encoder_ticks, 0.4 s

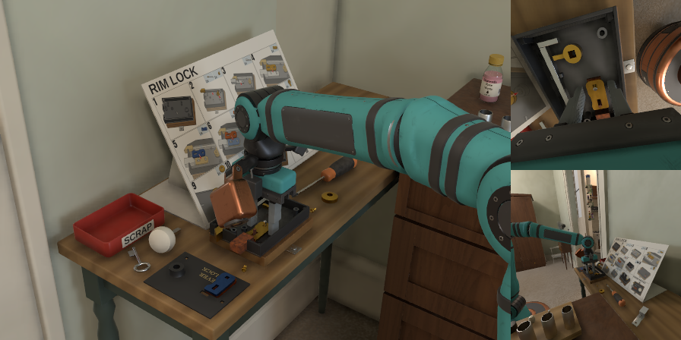R joints -8 6 101 0 73 -112, 700 88 43, 0 0 -100, -87 -50 0, 38. Base. Camera -200 497 725, 79 -35 -50, -40 -92 1
1959,2113,3201,2048,2876,774,38,0,0,2048

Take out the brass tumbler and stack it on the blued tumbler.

1959,2113,3202,2048,2876,773,0,0,0,2048
